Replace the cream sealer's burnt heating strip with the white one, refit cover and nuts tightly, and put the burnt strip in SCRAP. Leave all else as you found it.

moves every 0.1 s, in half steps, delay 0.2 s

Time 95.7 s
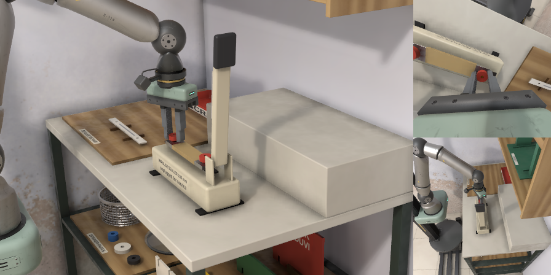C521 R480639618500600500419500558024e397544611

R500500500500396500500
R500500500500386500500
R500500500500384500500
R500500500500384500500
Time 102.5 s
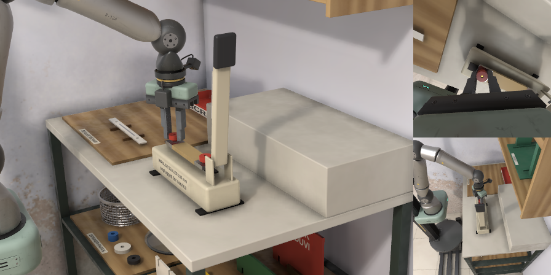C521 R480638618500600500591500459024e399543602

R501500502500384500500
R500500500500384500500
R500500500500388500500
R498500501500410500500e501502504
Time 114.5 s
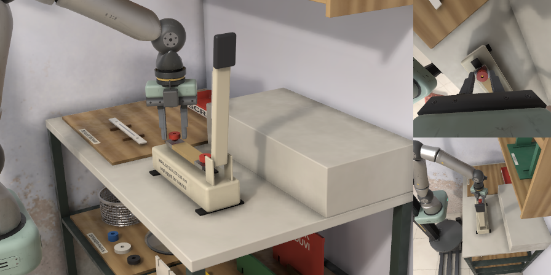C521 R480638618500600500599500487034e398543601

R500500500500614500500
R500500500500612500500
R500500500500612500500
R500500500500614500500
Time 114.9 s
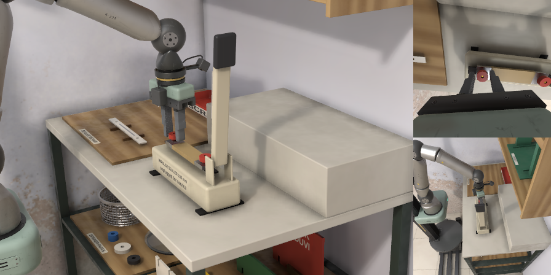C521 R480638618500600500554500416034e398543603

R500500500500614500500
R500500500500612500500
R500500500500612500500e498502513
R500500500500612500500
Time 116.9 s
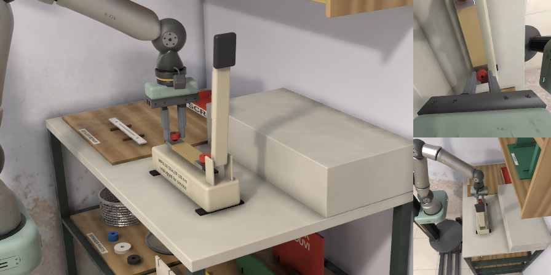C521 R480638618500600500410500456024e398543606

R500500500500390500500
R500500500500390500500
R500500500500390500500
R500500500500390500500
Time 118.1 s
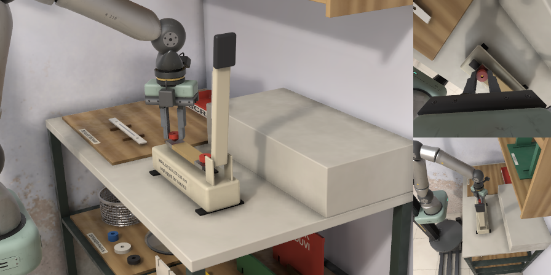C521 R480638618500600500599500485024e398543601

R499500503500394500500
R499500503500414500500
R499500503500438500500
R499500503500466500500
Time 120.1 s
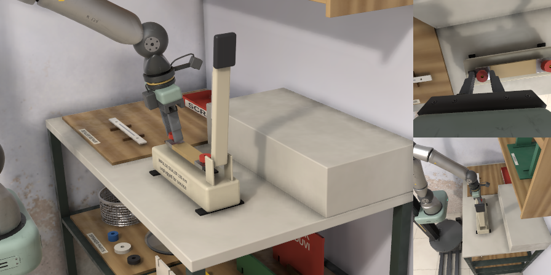C521 R480638618519598504522500402034e389541597

R500500500499598492500
R500500500497600492500
R499498498496602493500
R499498498494606494500
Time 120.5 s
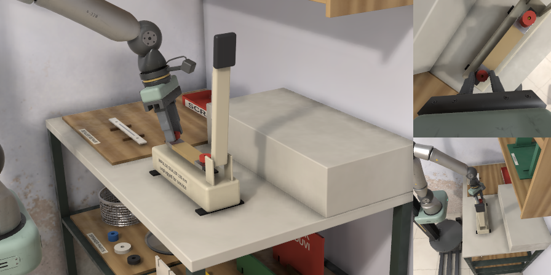C521 R480638618522597487450500414034e390541600

R500500500492608494500e537516555
R500500500490610495500
R498500501489610497500
R497500499489610499500
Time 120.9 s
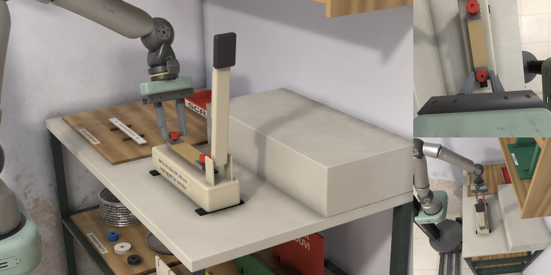C521 R480637618510595469405499469034e396543607

R498500501490602501500
R497500499492578503500
R499500498496542501485
R500500500498492501500
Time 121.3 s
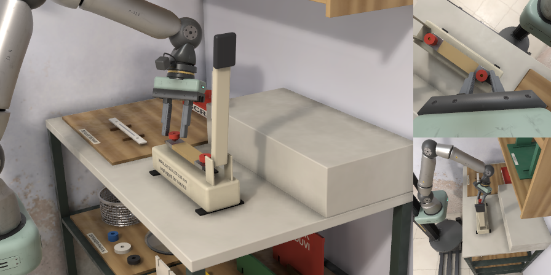C521 R480637618482592465411500546034e407549619

R500500500500446500500
R500500500500412500500
R502500499501390502500
R502500499501382502491
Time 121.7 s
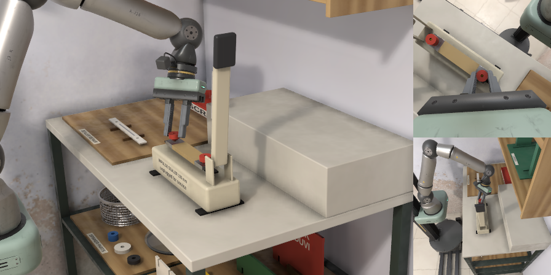C521 R480637617488591461405501530025e407550620

R503500501501382502500
R501500502501384502500
R501500504501386502500
R501500504501394502500
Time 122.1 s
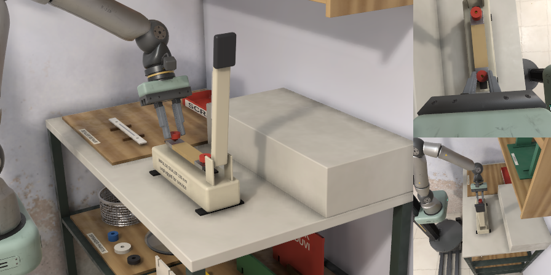C521 R480637617522591466416500446024e395543608

R499500503501402502500
R499500503500414500500
R499500503500426500500
R499500503500432500500
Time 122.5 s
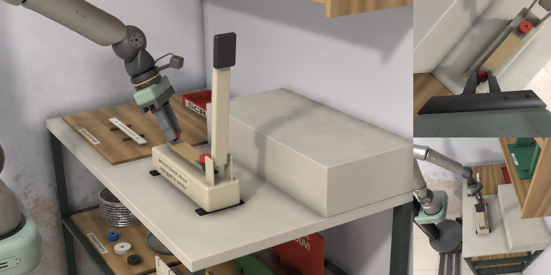C521 R480637618540591492480500402024e384540595

R499498503500432500500
R498496501500432500500
R498496501500440500500
R498496501500464500500
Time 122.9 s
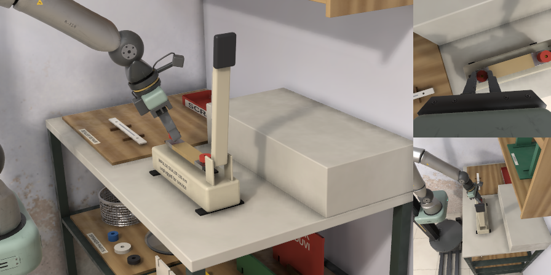C521 R480637618539591513532500405024e381540590

hold
R500500500
hold
hold
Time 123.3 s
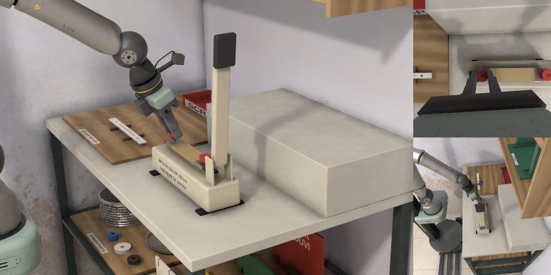C521 R480636618535591522552500415024e382540590

R500498500
R500494500
R500490500
R500486500
R500480500
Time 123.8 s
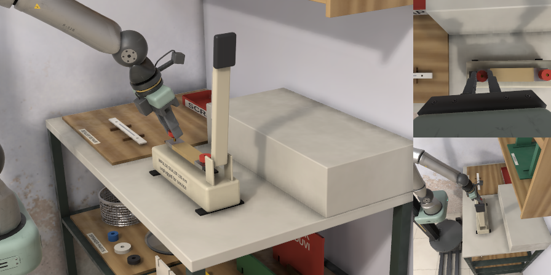C521 R480635618535591521552500415024e381540589

R499476504
R502476518
R506482536
R509492558
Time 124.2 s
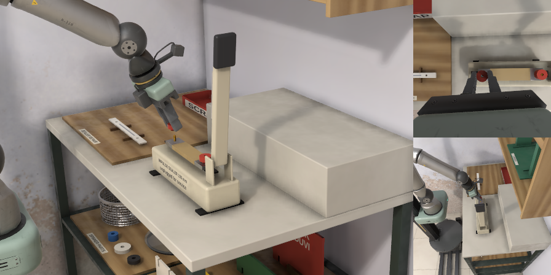C521 R480631619535591521552500415024e380540588

R511500577
R513506589
R513512595
R510520594500500500500
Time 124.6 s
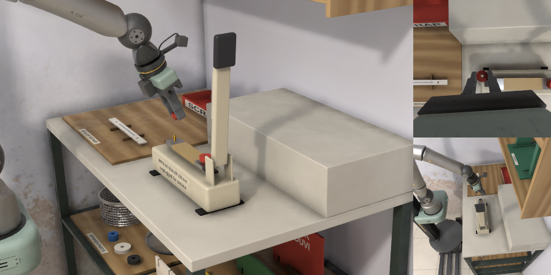C521 R483630636535591521552500415024e384540595

R509530590
R504544581
R501554571e526516561
R498560558
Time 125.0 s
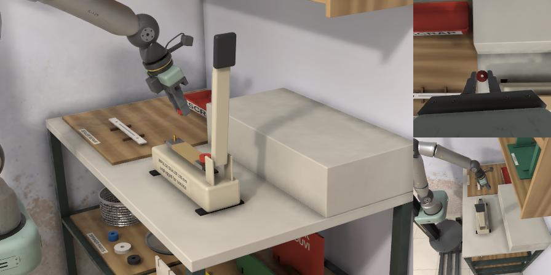C521 R485637656535592521552500415024e392542607

R497562543
R499552523
R500540513
R499528504
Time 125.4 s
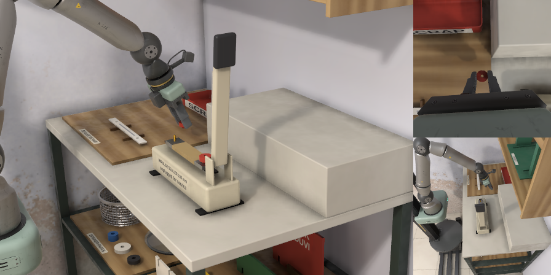C521 R484650666535591521552500415024e397546618

R498516501
hold
R500502500
hold
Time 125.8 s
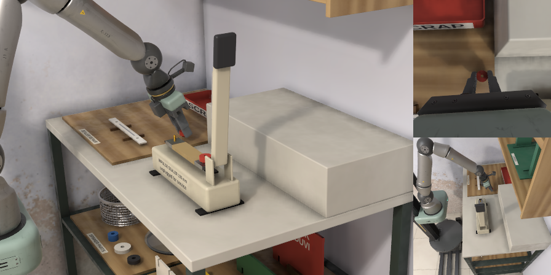C521 R484654666535591521552500415024e399547620

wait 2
R500502500
R500508500
R500510500
R500510500
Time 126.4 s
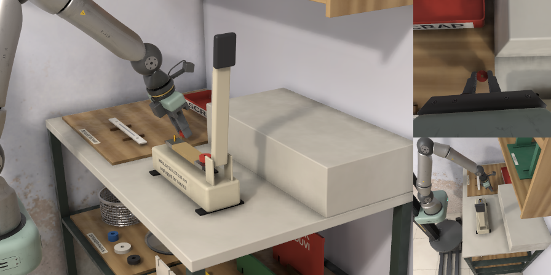C521 R484654666535591521552500415024e399547620

R500512500
R500512500
hold
R500500500
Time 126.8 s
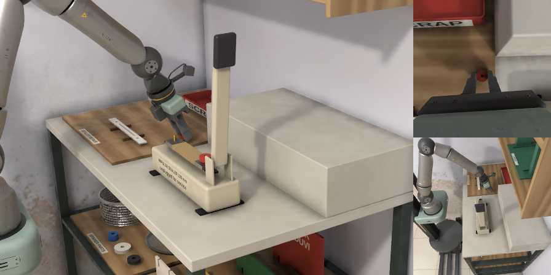C521 R484657666535591521552500415024e400548621

hold
hold
hold
hold
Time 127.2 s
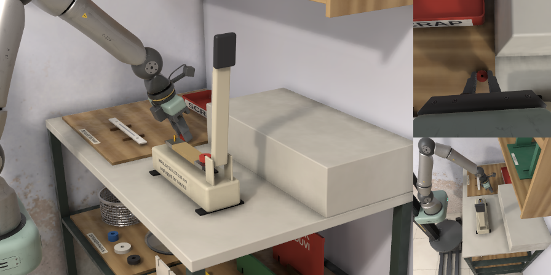C521 R484657666535591521552500415024e400548621

hold
R500500500500500500515
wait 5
R500492500
R499484498500502500500
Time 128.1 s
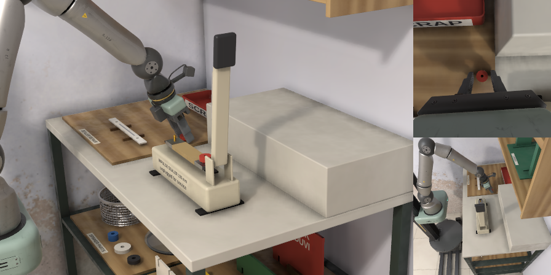C521 R484657666535591521552500415039e400548621

R497472492501508502500
R497462486499518503500
R494454475499532503500
R491450465499546503500
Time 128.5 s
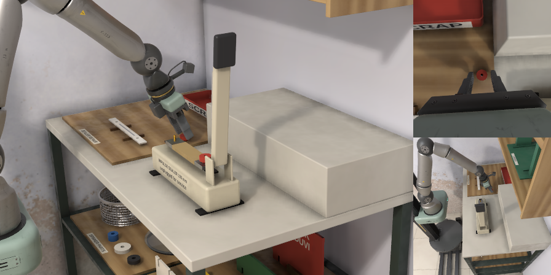C521 R484653666535592520550500413039e398547619

R489450455499556503500
R490452451499564503500
R494456443498570501500
R498458435500574500500
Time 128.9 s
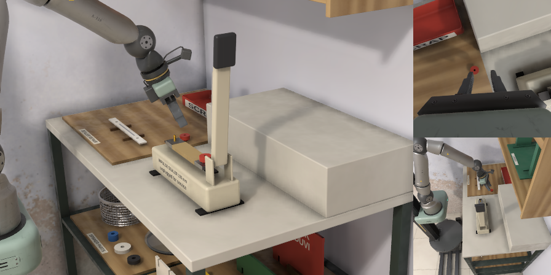C521 R482641657538592505513500401039e389544616

R501462426503576503500
R504466417504576505497
R509470413501578504500
R510472410499582503500
